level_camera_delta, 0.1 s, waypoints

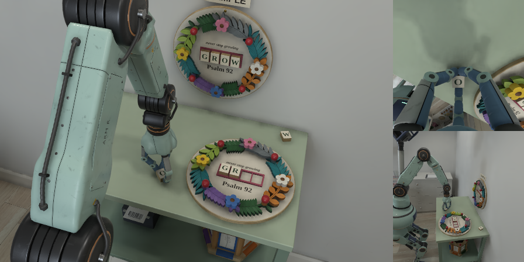R -73 787 713, 0 100 0, 100 0 -7, 23, tips 0 -9 146, 8 3 147, -36 21 147. Base. Camera 812, 3 67 74, 100 -4 0

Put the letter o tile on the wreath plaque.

R545470500502516497486t500504498i499498499m506496499 B500500500
